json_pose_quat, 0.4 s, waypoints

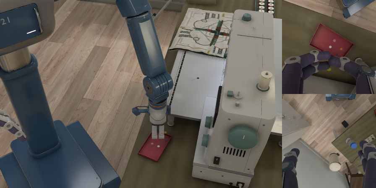R 669 -226 485, 3 0 -100, 0 100 0, 126, tips 0 -75 146, 12 74 147, -12 74 147. L 570 272 86, 0 1 -100, -82 57 0, 0, tips 0 8 129, 12 -5 130, -12 -5 131. Camera 1175 -189 1006, -60 40 -69, 57 82 -2
{"right": {"position": [0.669, -0.226, 0.485], "rotation": [0.015, 0.000, 1.000, 0.000], "gripper": 0.126, "thumb": [0.000, -0.075, 0.146], "index": [0.012, 0.074, 0.147], "middle": [-0.012, 0.074, 0.147]}, "left": {"position": [0.570, 0.272, 0.086], "rotation": [0.003, -0.461, 0.887, 0.002], "gripper": 0.000, "thumb": [0.000, 0.008, 0.129], "index": [0.012, -0.005, 0.130], "middle": [-0.012, -0.005, 0.131]}}

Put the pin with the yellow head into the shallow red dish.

{"right": {"position": [0.668, -0.225, 0.485], "rotation": [0.016, 0.000, 1.000, -0.002]}, "left": {"position": [0.572, 0.269, 0.044], "rotation": [0.004, -0.376, 0.927, 0.000], "thumb": [0.000, 0.005, 0.128], "index": [0.012, -0.003, 0.129], "middle": [-0.012, -0.003, 0.129]}}
